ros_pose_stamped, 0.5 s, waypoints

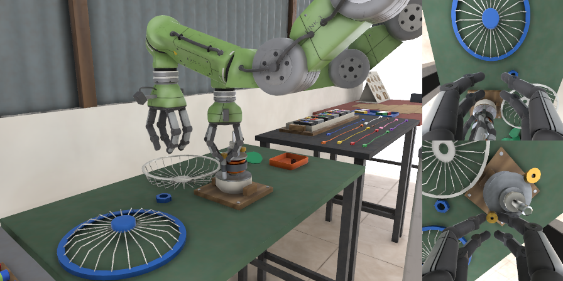R 399 64 895, 0 1 -100, -73 -68 0, 17, tips 18 -17 146, 18 16 146, -18 10 147, -18 -12 146. L 443 226 950, 0 0 -100, 100 -1 0, 27, tips 19 22 147, 18 -22 147, -18 -22 147, -18 22 147. Base. Camera -145 733 1143, 65 -73 -23, -75 -66 -1
right_pose: {position: {x: 0.3989, y: 0.0642, z: 0.8947}, orientation: {x: -0.917, y: 0.400, z: 0.000, w: 0.003}}
right_gripper: {position: 0.0175}
right_thumb: {thumb_x: 0.0185, thumb_y: -0.0173, thumb_z: 0.1463}
right_index: {index_x: 0.0184, index_y: 0.0162, index_z: 0.1457}
right_middle: {middle_x: -0.0184, middle_y: 0.0096, middle_z: 0.1466}
right_ring: {ring_x: -0.0184, ring_y: -0.0120, ring_z: 0.1463}
left_pose: {position: {x: 0.4428, y: 0.2259, z: 0.9495}, orientation: {x: 0.709, y: 0.705, z: -0.001, w: 0.002}}
left_gripper: {position: 0.0274}
left_thumb: {thumb_x: 0.0188, thumb_y: 0.0218, thumb_z: 0.1466}
left_index: {index_x: 0.0184, index_y: -0.0216, index_z: 0.1467}
left_middle: {middle_x: -0.0184, middle_y: -0.0216, middle_z: 0.1470}
left_ring: {ring_x: -0.0184, ring_y: 0.0220, ring_z: 0.1465}
base: {forward: 0.0000, left: 0.0000, turn_left: 0.000}

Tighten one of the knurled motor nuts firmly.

right_pose: {position: {x: 0.3984, y: 0.0640, z: 0.8932}, orientation: {x: -0.917, y: 0.400, z: 0.002, w: 0.003}}
right_gripper: {position: 0.0000}
right_thumb: {thumb_x: 0.0185, thumb_y: 0.0033, thumb_z: 0.1368}
right_index: {index_x: 0.0184, index_y: -0.0112, index_z: 0.1317}
right_middle: {middle_x: -0.0184, middle_y: -0.0231, middle_z: 0.1277}
right_ring: {ring_x: -0.0184, ring_y: 0.0196, ring_z: 0.1290}
left_pose: {position: {x: 0.4427, y: 0.2259, z: 0.9496}, orientation: {x: 0.709, y: 0.705, z: -0.001, w: 0.002}}
left_gripper: {position: 0.0275}
left_thumb: {thumb_x: 0.0188, thumb_y: 0.0219, thumb_z: 0.1466}
left_index: {index_x: 0.0184, index_y: -0.0217, index_z: 0.1467}
left_middle: {middle_x: -0.0184, middle_y: -0.0217, middle_z: 0.1470}
left_ring: {ring_x: -0.0184, ring_y: 0.0216, ring_z: 0.1465}
base: {forward: 0.0000, left: 0.0001, turn_left: 0.000}
